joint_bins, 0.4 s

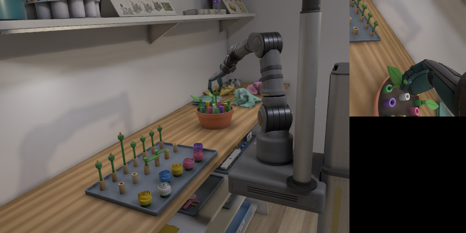R joints 59 9 9 96 36 62 -78, 402 -260 194, -1 0 -100, 97 24 -1, 7, tips 12 29 104, 20 49 105, 5 48 105. Torso joints 538. Base. Camera -167 1029 524, 51 -81 -30, -85 -51 -8

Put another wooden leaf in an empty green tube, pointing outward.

128 128 128 130 129 127 127 0 128 128 128 128 128 128 128 128 128 128 128 128 128
